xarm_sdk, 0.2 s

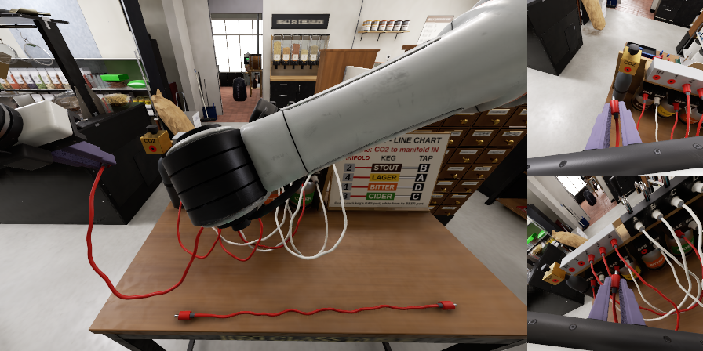R 479 79 316, 82 17 -54, -26 -74 -62, 16. L 496 358 335, 70 7 -71, 33 -91 23, 16. Base. Head 0 35. Camera 158 0 534, 82 0 -57, 0 -100 0
right.set_servo_cartesian([479.3, 78.5, 315.7, -131.1, -34.1, -52.1])
right.set_gripper_position(110)
left.set_servo_cartesian([495.5, 358.0, 335.4, 161.9, -41.7, 32.1])
left.set_gripper_position(107)
base.move(0.0, 0.0, 0.0)
head.move(0.0, 35.0)

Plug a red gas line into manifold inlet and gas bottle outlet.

right.set_servo_cartesian([508.6, 126.8, 318.4, -127.1, -31.7, -46.8])
right.set_gripper_position(1)
left.set_servo_cartesian([518.3, 363.3, 340.2, 158.6, -42.0, 27.3])
left.set_gripper_position(2)
base.move(0.1, 0.1, 0.0)
